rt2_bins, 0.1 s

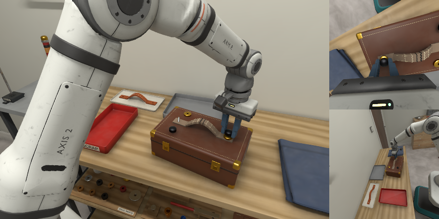R 578 -174 940, -1 -1 -100, 9 100 -1, 23. Camera 58 -292 1355, 68 48 -56, 56 -83 -1

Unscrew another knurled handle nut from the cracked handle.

0 128 128 128 128 128 169 255
